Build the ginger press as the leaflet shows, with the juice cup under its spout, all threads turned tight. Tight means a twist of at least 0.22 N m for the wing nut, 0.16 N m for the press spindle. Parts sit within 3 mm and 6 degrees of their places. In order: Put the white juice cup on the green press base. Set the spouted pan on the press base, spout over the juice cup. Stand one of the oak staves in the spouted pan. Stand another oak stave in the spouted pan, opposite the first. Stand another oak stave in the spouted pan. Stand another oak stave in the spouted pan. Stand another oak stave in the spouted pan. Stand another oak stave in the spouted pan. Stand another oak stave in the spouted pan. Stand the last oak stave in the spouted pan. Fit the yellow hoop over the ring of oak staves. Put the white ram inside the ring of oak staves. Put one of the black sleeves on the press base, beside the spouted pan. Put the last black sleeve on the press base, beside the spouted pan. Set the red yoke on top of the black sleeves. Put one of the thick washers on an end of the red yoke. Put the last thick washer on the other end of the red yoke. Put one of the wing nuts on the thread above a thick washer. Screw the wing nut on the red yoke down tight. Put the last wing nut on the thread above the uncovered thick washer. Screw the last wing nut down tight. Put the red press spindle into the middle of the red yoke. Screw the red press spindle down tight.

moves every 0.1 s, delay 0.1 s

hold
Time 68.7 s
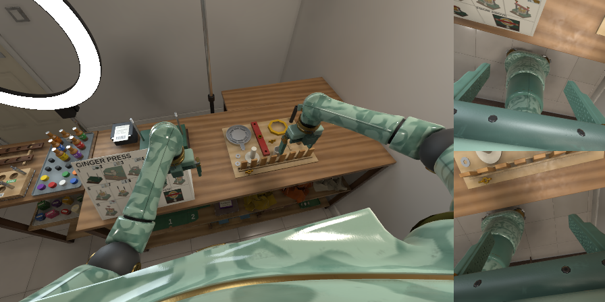C556 R567652352500600500597500523110e607575296 L462651321500600499597500524110e445609253 E486555

hold
Le491499502
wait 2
R500499499 L500499499
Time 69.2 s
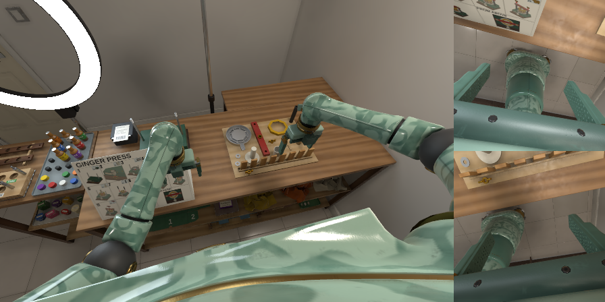C556 R567652352500600500597500523110e607575296 L462651321500600499597501524110e443609254 E486555

R500499499
hold
hold
B500499501
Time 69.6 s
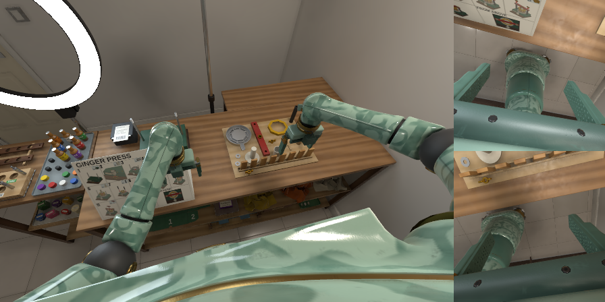C556 R567652352500600500597500523110e607575296 L462651321500600499597500524110e443609254 E486555

B501496508
B502491519
B503485531
B504479541
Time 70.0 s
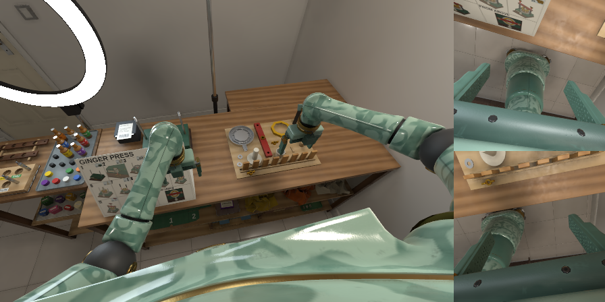C556 R567651352500600500597500523110e608575295 L462651321500600499597500524110e443609254 E486555

B505474551
B506470559
B508467566
B509465572
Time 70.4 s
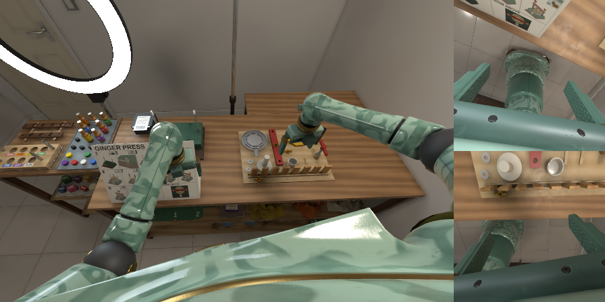C556 R567652352500600500597500523110e607575293 L462651321500600499597500524110e442609255 E486555

B509463576
B509462577
B509462576
B508463574
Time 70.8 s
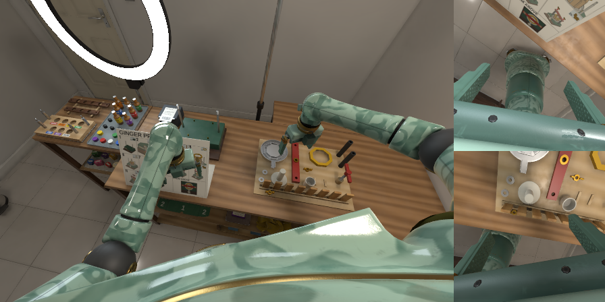C556 R567652352500600500597500523110e607575292 L462651321500600499597500524110e442609254 E486555

B508465570
B508468564
B506472557
B505476548
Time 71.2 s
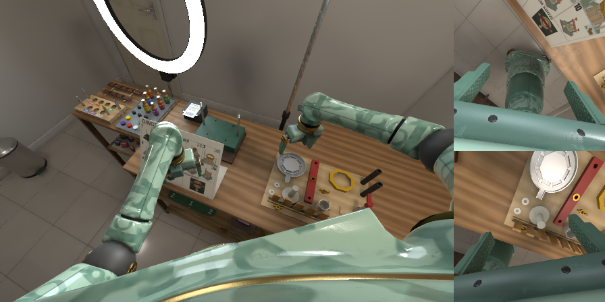C556 R567652352500600500597500523110e607575293 L462651321500600499597500524110e442609254 E486555

B504481538
B503486527
B501492516
hold
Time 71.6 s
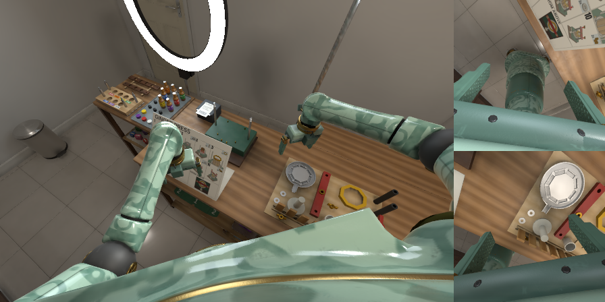C556 R567652352500600500597500523110e607575295 L462651321500600499597500524110e443609254 E486555

hold
hold
hold
hold
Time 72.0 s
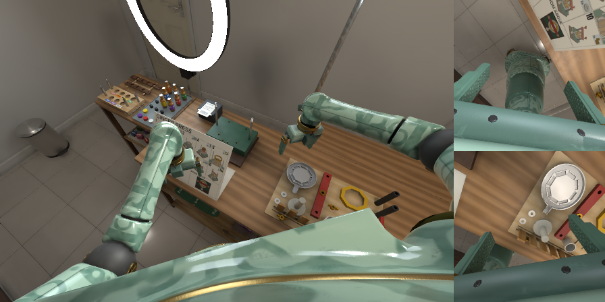C556 R567652352500600500597500523110e607575296 L462651321500600499597500524110e443609254 E486555

R502493499500499500500 L496501493
R505485495500498500500 L489502483
R515478485500495500500 L481504471
R526473475500493500500 L475505462
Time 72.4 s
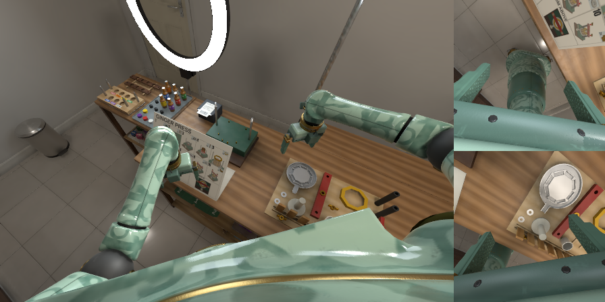C556 R569647350500600500597500526110e609573295 L458652316500600499597500524110e442611250 E486555

R532470469500492500500 L473505458
R535470468500492500500 L473506457
R535470469499493500500 L472507457
R535470469499493500500 L471507458e477503457
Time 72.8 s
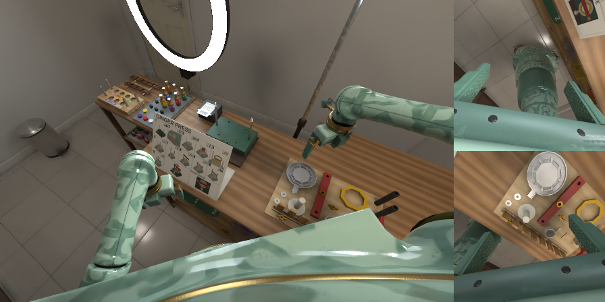C556 R583635338500600501593500537110e623560284 L446654299500600500597500524110e436616233 E486555

R535470468499493500500 L471506458
R535469468499493500500 L472506457
R535469468499493500500 L472507457
R536470468499492500500 L472507457
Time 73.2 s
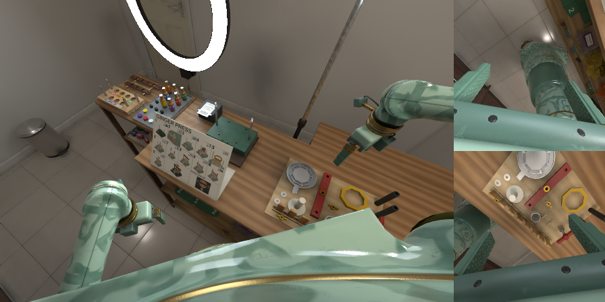C556 R598621324500600500589500546110e633541270 L434657280500600500597500524110e426616213 E486555

R535471468500492500500 L472506458
R535470468500492500500 L472506458
R535470468499492500500e495465457 L472506458
R535470469499493500500 L473506459
